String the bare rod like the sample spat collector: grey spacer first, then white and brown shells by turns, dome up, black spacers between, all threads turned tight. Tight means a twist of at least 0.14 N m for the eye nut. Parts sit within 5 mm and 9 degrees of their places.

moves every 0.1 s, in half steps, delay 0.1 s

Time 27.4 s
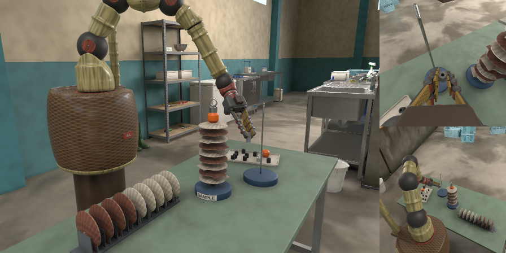C514 R559572522528571435408500460018e478438563

R498380492498504501500
R496380495
R498378492
R500382492500504500500
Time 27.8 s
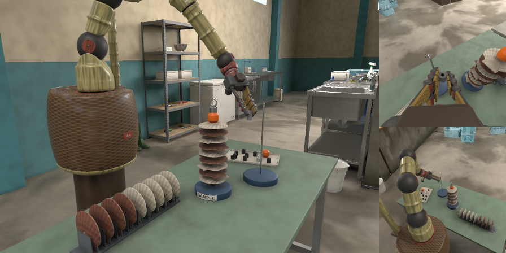C514 R559549521527571434408500462018e469422562

R509392489
R520412484
R539446478
R550476473
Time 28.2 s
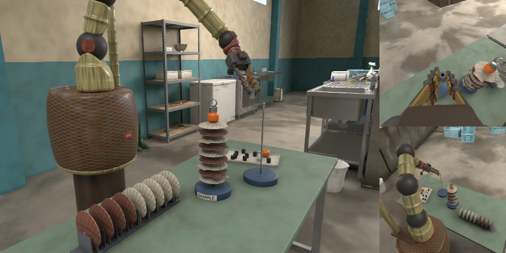C514 R561527519526571434407500463018e462412561

R545498475
R530502483
R514500492
R503496497
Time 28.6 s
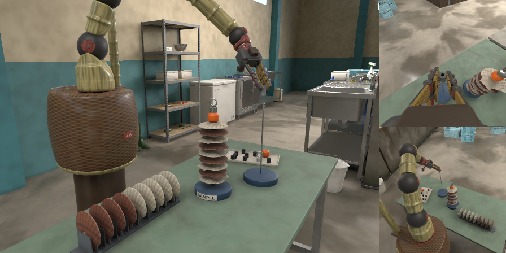C514 R571526515525571434407499464018e467415559

hold
R498496499
hold
Re519504501
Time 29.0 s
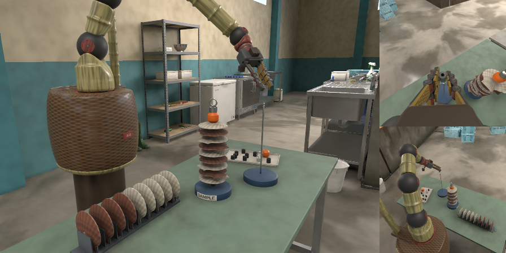C514 R572526515525571434407500464018e468415558

hold
hold
hold
hold
hold
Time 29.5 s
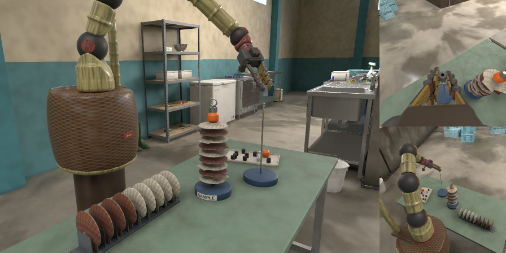C514 R572526514525571434407499464018e468415558

R493510498
R493522498
R491530498
R494524500
R494520500
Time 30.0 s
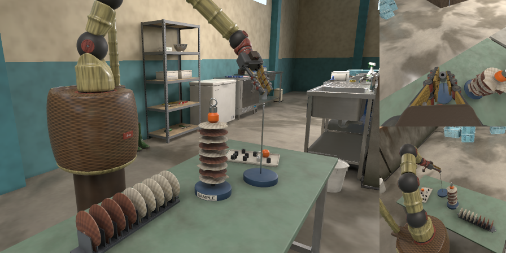C514 R571531514525571434407499464018e470418558

R496516499
hold
hold
hold
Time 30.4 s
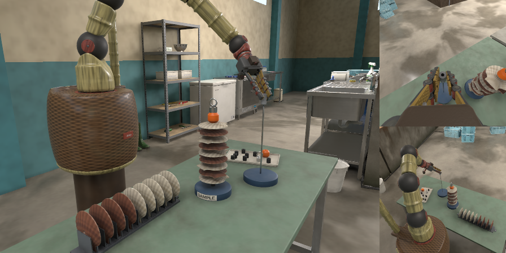C514 R571534514525571434407499464018e471419558

hold
R498512499
R498534499
R496566499
